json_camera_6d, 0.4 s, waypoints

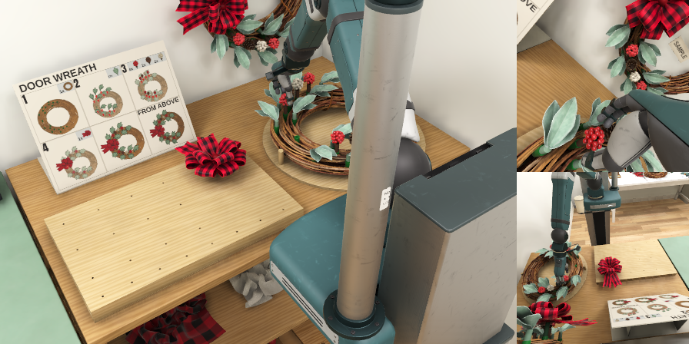R 74 -216 1571, 13 74 66, -34 -60 73, 53, tips 15 13 124, 24 81 126, 6 80 125. Base. Camera 940, -3 -77 -64
{"arm": {"position": [0.074, -0.216, 1.571], "rotation": [-0.930, 0.322, -0.176, -0.343, -0.596, 0.726], "gripper": 0.053, "thumb": [0.015, 0.013, 0.124], "index": [0.024, 0.081, 0.126], "middle": [0.006, 0.080, 0.125]}, "base": [0.000, 0.000, 0.000]}

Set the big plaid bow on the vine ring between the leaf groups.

{"arm": {"position": [0.055, -0.242, 1.533], "rotation": [-0.923, 0.325, -0.203, -0.360, -0.549, 0.755], "gripper": 0.051, "thumb": [0.015, 0.014, 0.124], "index": [0.023, 0.081, 0.126], "middle": [0.006, 0.080, 0.125]}, "base": [0.000, 0.000, 0.000]}
